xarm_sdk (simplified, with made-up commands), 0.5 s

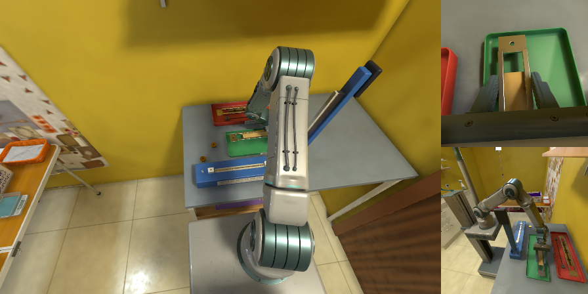R 568 -242 46, -1 -71 -71, -100 0 1, 45. Base. Head -8 54. Camera -4 139 760, 58 -8 -81, -14 -99 0
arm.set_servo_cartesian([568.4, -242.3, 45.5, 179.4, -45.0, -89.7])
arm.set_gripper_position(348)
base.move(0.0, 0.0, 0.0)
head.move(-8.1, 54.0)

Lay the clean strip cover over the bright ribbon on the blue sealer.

arm.set_servo_cartesian([568.4, -242.2, 53.5, 179.3, -44.9, -89.7])
arm.set_gripper_position(251)
